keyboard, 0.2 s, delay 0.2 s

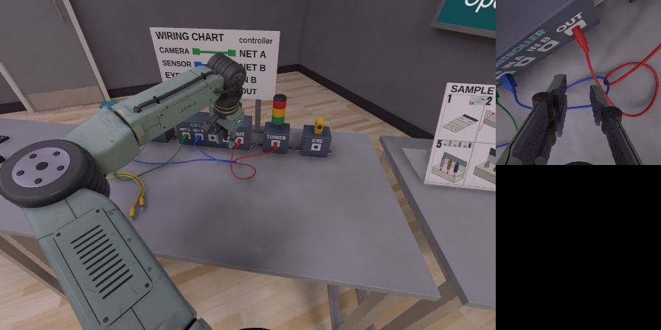R -66 403 593, -7 94 34, 77 27 -58, 27. Base. Camera 505, 0 65 76, 100 0 0

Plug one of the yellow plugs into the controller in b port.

> a29 f1 s21 k1 e13 j7
